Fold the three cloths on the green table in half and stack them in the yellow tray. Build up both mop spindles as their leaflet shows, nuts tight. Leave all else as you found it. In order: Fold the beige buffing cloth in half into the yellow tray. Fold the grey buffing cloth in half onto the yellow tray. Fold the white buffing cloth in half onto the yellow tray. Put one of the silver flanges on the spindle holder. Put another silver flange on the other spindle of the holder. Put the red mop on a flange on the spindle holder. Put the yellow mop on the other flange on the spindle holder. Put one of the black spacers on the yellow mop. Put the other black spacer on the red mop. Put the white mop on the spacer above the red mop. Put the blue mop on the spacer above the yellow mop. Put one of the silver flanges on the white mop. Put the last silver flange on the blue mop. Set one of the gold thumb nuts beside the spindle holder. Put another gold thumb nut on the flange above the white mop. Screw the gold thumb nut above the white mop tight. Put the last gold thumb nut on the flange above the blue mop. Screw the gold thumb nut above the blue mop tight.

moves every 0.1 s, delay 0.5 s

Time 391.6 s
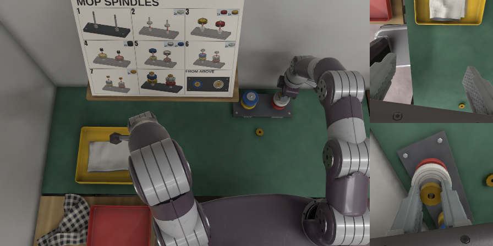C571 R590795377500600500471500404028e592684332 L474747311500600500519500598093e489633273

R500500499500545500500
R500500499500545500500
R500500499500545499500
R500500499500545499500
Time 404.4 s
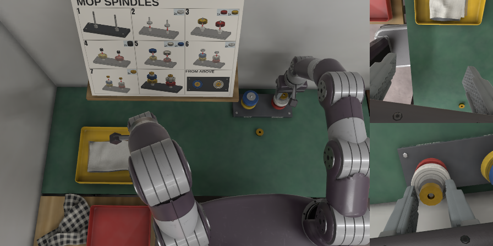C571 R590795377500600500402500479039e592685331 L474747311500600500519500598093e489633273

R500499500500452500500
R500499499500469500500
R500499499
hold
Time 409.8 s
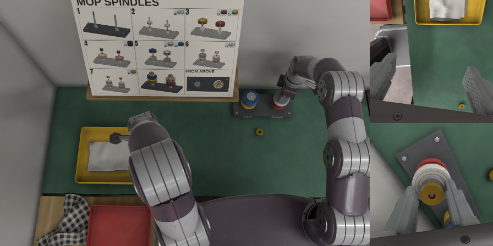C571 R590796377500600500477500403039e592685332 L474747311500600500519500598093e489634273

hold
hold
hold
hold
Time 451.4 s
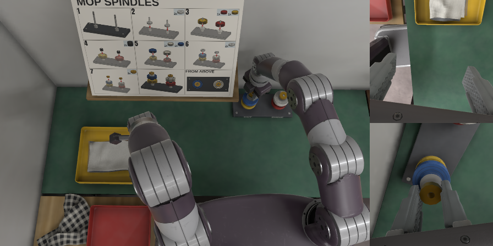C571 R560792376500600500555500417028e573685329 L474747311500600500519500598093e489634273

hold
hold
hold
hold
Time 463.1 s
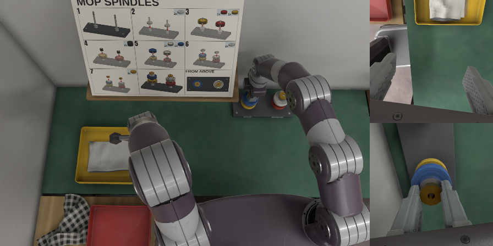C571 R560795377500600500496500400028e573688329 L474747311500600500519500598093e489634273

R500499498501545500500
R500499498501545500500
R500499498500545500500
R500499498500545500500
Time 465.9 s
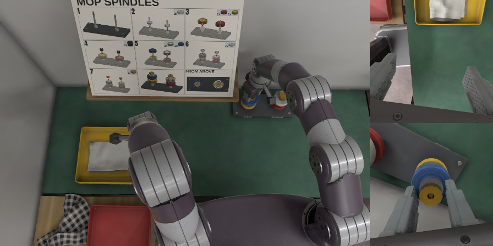C571 R560795377500600500430500429039e574688329 L474747311500600500519500598093e489634273

R500499499500449500500
R501499499500452500500
R501499499500469500500
R501499499500488500500
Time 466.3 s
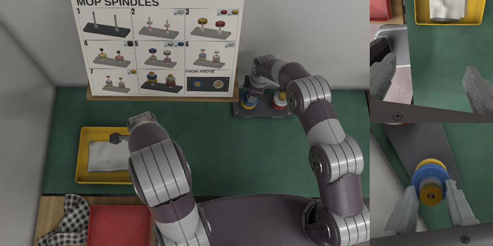C571 R560795377500600500488500401039e574688329 L474747311500600500519500598093e489634273

hold
R500499499500500500461
hold
hold
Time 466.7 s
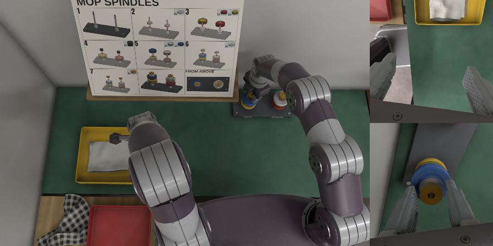C571 R560795377500600500557500418039e574688329 L474747311500600500519500598093e489634273

hold
hold
hold
R501499499501519500500
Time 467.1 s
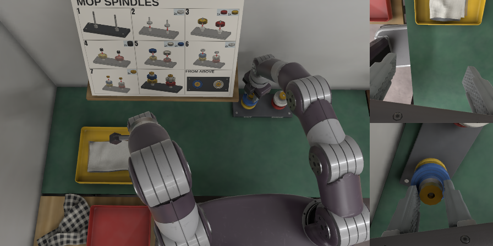C571 R560795377500600500559500419028e573688329 L474747311500600500519500598093e489634273

R501499499501537500500
R501499499500544500500
R501499499500545500500
R501499499501545500500
R501499499501545500500
R501500499501545500500
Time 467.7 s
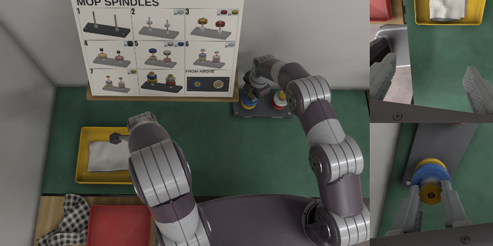C571 R560795377501600500543500410028e573688329 L474747311500600500519500598093e489634273

R501500499501545500500
R501500499501545500500
R501499498501545500500
R501499498501545500500
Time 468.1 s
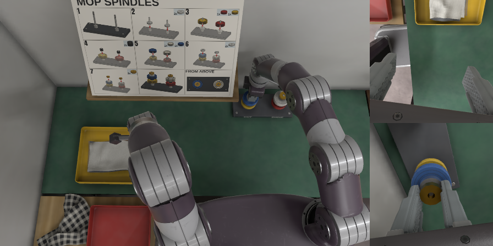C571 R560795377500600500480500402028e573688329 L474747311500600500519500598093e489634272

R500499498500545500500
R500500498500545500500
R500500498500545500500
R500499498500545500500
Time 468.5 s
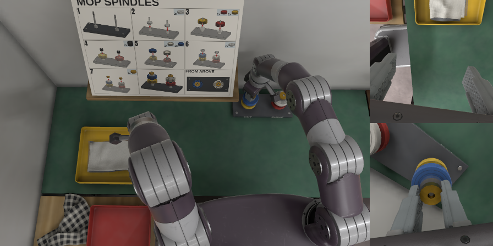C571 R560795377500600500424500435028e574688329 L474747311500600500519500598093e489634272

R500499498500542500500
R500499498500527500500
hold
R500499498500502500500
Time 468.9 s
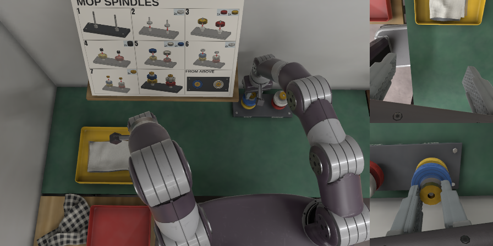C571 R560795377500600500400500502028e574688329 L474747311500600500519500598093e489634272

hold
hold
R500499498500499499511
hold
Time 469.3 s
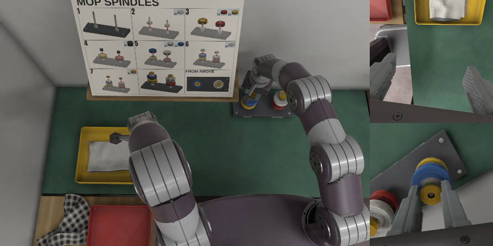C571 R560795377500600500409500541028e574688329 L474747311500600500519500598093e489634272

hold
hold
R500499500500496501500
R500500500500479501500
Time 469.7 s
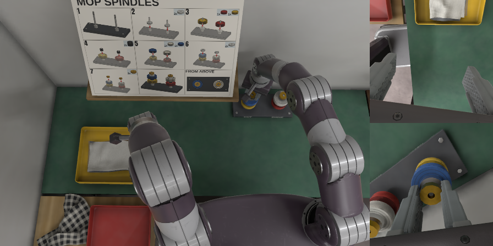C571 R560795377500600500409500542028e574688329 L474747311500600500519500598093e489634272

R501499499500461500500
R501499499500451500500
R500499499500448500500
R500499499500448500500
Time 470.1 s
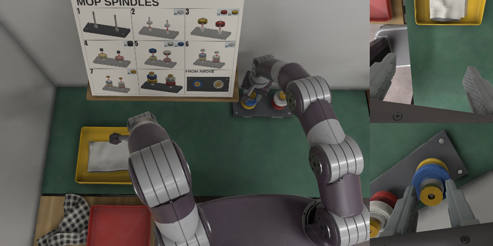C571 R560795377501600500409501541039e573688329 L474747311500600500519500598093e489634272

R500499499500449500500
R501499499500449500500
R501499499499448500500
R501499499499448500500
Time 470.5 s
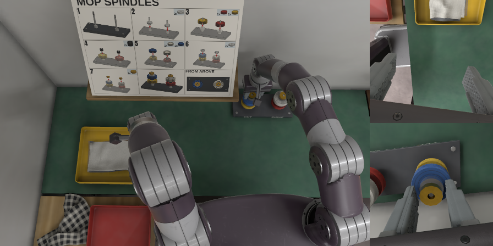C571 R560795377500600500401500486039e574688329 L474747311500600500519500598093e489634273

R500499499500448500500
R500499499500449500500
R500499499500448500500
R501499499500448500500
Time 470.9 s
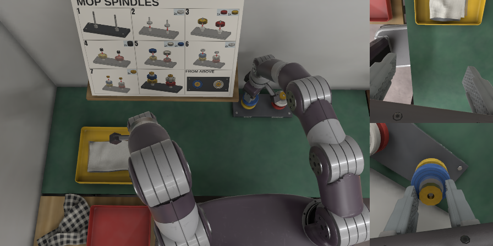C571 R560795377500600500444500417039e574688329 L474747311500600500519500598093e489634273

R501499499500452500500
R501499499500470500500
R500499499500488500500
hold
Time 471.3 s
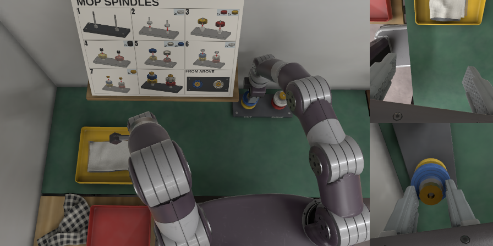C571 R560795377500600500516500401039e574689329 L474747311500600500519500598093e489634273

R501499499500500500461
hold
hold
hold
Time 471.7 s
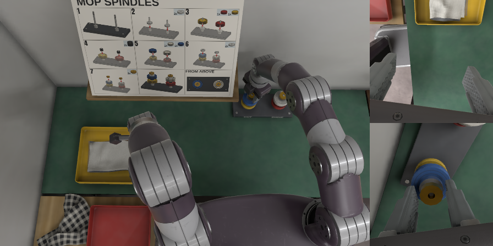C571 R560795377500600500558500418039e574688329 L474747311500600500519500598093e489634273

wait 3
R501499499501518500500
R501499499501537500500
R501499499501545500500
R501499499500545500500
R501499499501545500500
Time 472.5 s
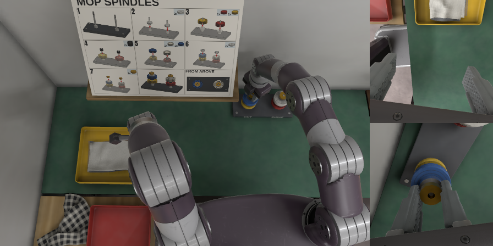C571 R560795377500600500558500419028e574688329 L474747311500600500519500598093e489634273

R501499499501545500500
R501499499501545500500
R501500499501545500500
R501499499501545500500
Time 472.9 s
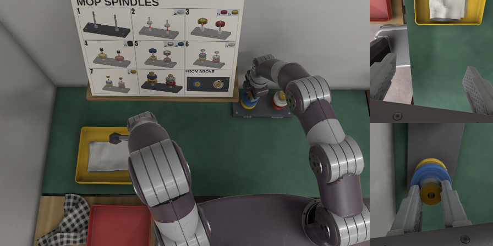C571 R560795377500600500521500402028e573688329 L474747311500600500519500598093e489634273

R501499498501545500500
R501499498500545500500
R500499498500545500500
R500500498500545500500
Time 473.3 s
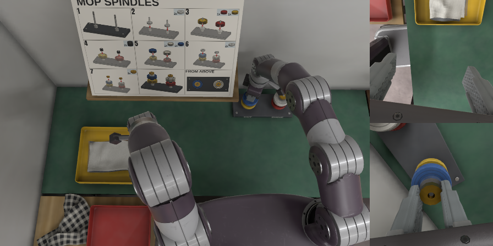C571 R560795377500600500457500410028e574688329 L474747311500600500519500598093e489634272

R500500498500545500500
R500499498501545500500
R500499498501542500500
R500499498500527500500
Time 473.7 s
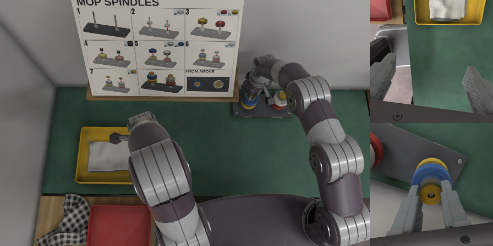C571 R560795377500600500411500455028e574688329 L474747311500600500519500598093e489634272

hold
hold
hold
R500499498500500500511
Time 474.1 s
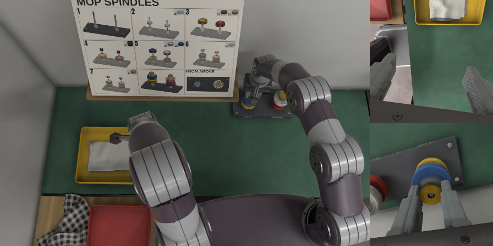C571 R560795377500600500402500518028e574688329 L474747311500600500519500598093e489634272

hold
hold
hold
R500500499500488500500
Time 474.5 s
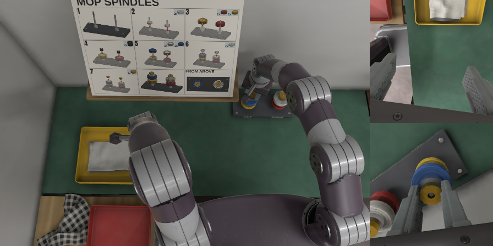C571 R560795377500600500409500541028e574688329 L474747311500600500519500598093e489634272

R500500499500469500500
R500499499499454500500
R501499499499449500500
R501499500500448500500
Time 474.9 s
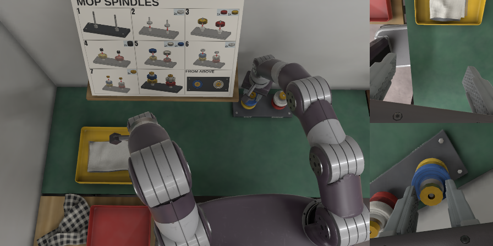C571 R560795377500600500409500542039e574688329 L474747311500600500519500598093e489634272

R501499500500448500500
R500499499500448500500
R500499499500449500500
R500499499500449500500
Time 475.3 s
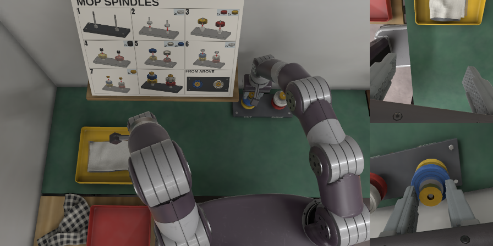C571 R560796377500600500400500495039e573689329 L474747311500600500519500598093e489634273

R501499499500448500500
R501499499499448500500
R501499499499449500500
R500499499500448500500
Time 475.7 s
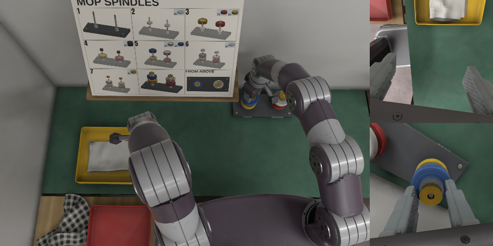C571 R560796377500600500430500429039e574689329 L474747311500600500519500598093e489634273

R500499499500449500500
R500499499500460500500
R501499499500479500500
hold
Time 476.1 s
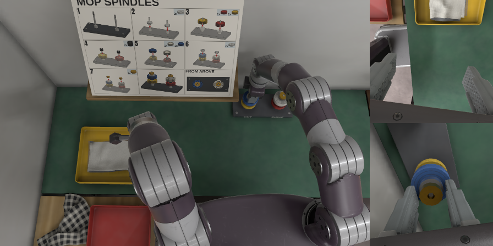C571 R560796377500600500507500400039e574689329 L474747311500600500519500598093e489634273

hold
R500499499500501500461
hold
hold
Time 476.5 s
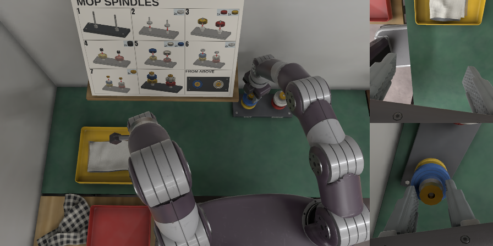C571 R560796377500600500557500418039e573689329 L474747311500600500519500598093e489634273

hold
hold
hold
R501499499501518500500
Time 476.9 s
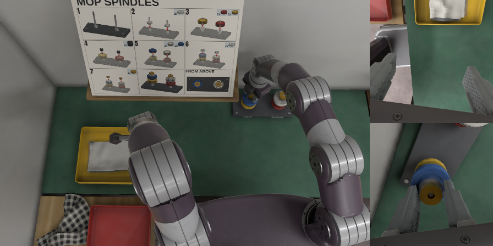C571 R560796377501600500558500419028e573689329 L474747311500600500519500598093e489634273

R501499499501536500500
R501499499501544500500
R501499499501545500500
R501499499501545500500
R501499499501545500500
R501499499501545500500
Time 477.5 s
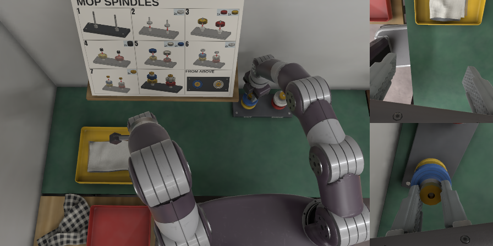C571 R560796377501600500543500410028e573689329 L474747311500600500519500598093e489634273

R501499499501545500500
R501499499501545500500
R501499498501546500500
R500499498501546500500
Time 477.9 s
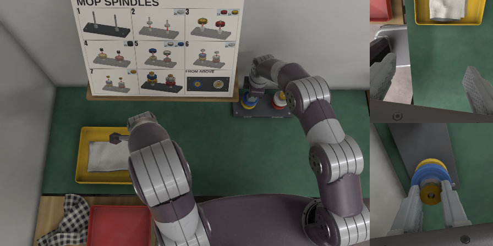C571 R560796377501600500480500402028e573689329 L474747311500600500519500598093e489634272

R500499498501545500500
R500499498500545500500
R500499498500545500500
R500499498500545500500
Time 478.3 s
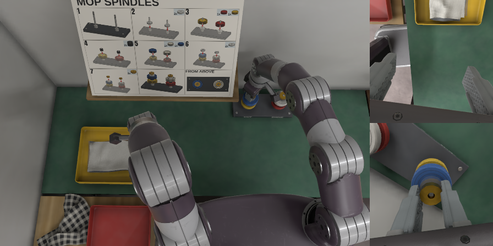C571 R560796377500600500425500434028e574689329 L474747311500600500519500598093e489634272

R500499498500542500500
R500499498500527500500
hold
hold
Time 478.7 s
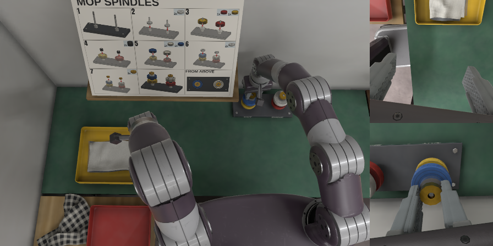C571 R560796377500600500400500494028e574689329 L474747311500600500519500598093e489634272

R500499498500500500500
R500499498500500500511
hold
hold
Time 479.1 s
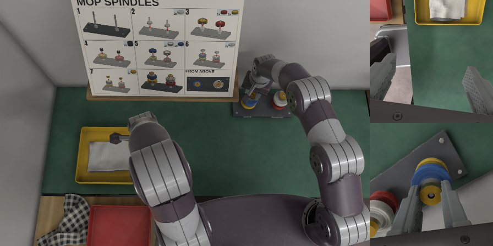C571 R560796377500600500409500541028e574689329 L474747311500600500519500598093e489634272

hold
R500499500500496500500
R500499499500479500500
R500499499500461500500
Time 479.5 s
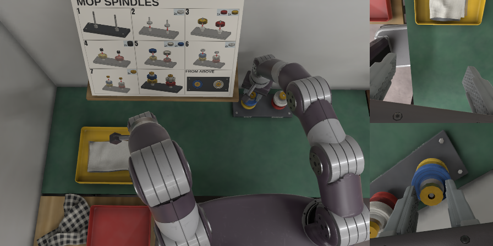C571 R560796377500600500409500541039e574689329 L474747311500600500519500598093e489634272

R501499499500451500500
R501499499500448500500
R501499499500448500500
R500499499500448500500
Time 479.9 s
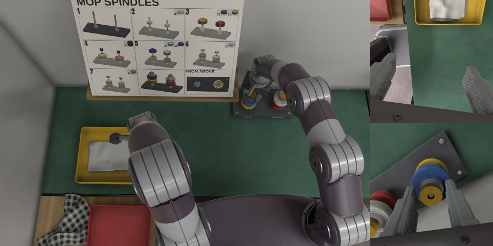C571 R560796377500600500405500530039e574689329 L474747311500600500519500598093e489634273

R500499499500448500500
R500499499500449500500
R501499499500449500500
R501500499499448500500
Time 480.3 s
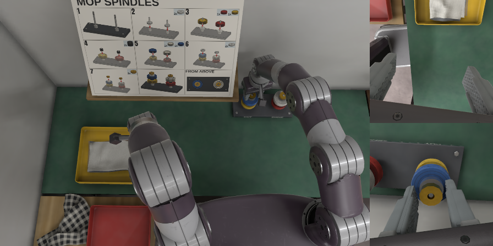C571 R560796377500600500405500468039e574689329 L474747311500600500519500598093e489634273

R501500499499448500500
R500499499500448500500
R500498499500449500500
R501499499500452500500
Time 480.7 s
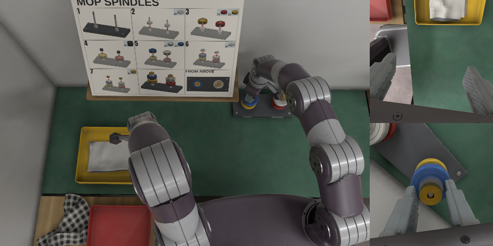C571 R560796377500600500461500408039e574689329 L474747311500600500519500598093e489634273

R501499499500469500500
hold
hold
R500499499500500500461
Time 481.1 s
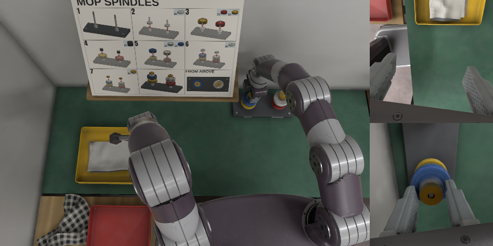C571 R560796377500600500525500403039e574689329 L474747311500600500519500598093e489634273

hold
hold
hold
hold
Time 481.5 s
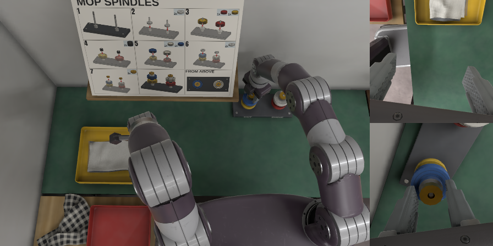C571 R560796377500600500558500419039e574689329 L474747311500600500519500598093e489634273

hold
R501499499501519500500
R501500499501537500500
R501500499501544500500
R501499499501545500500
R501499499501545500500
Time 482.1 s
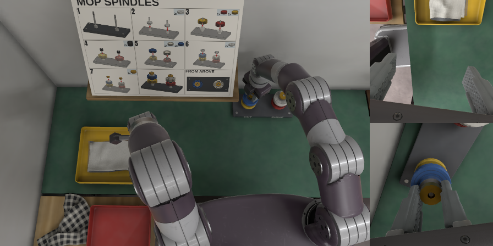C571 R560796377500600500559500419028e573689329 L474747311500600500519500598093e489634273

R501499499501545500500
R501500499501545500500
R501500499501545500500
R501500499501545500500
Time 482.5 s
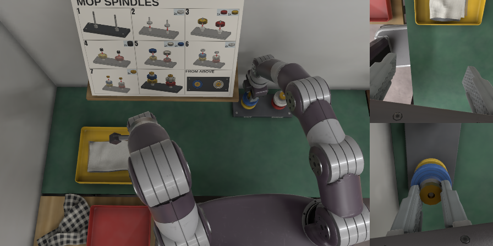C571 R560796377501600500504500400028e573689329 L474747311500600500519500598093e489634273

R501500498501545500500e499498503 Le500500500
R501500498501546500500
R500500498500545500500
R500500498500545500500
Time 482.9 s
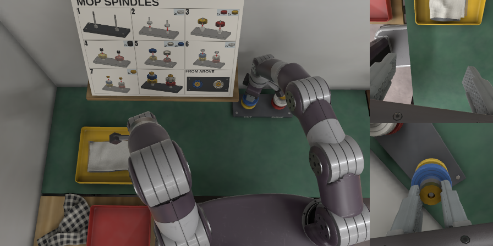C571 R560796377500600500450500414028e574689329 L474747311500600500519500598093e489634272

R500500498500545500500
R500500498500545500500
R500500498501542500500
R500500498501527500500
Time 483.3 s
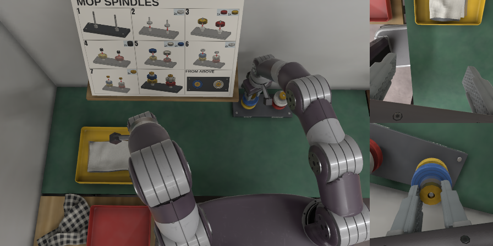C571 R560796377500600500405500470028e573688330 L474747311500600500519500598093e489634272

R500500498500511500500
hold
hold
R500499498500499500511
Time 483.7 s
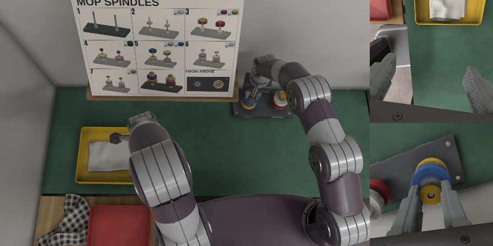C571 R560796377500600500403500526028e574688330 L474747311500600500519500598093e489634272

hold
hold
R500499499
R500499499500496500500
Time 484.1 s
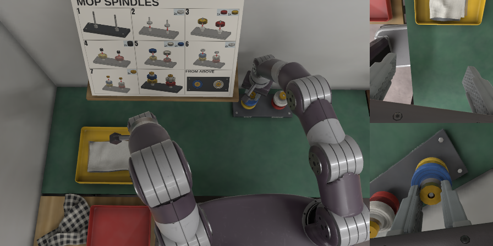C571 R560796377500600501409500542028e574688330 L474747311500600500519500598093e489634272

R500499499499479500500
R500499499499461500500
R501500499500451500500
R501499500500448500500
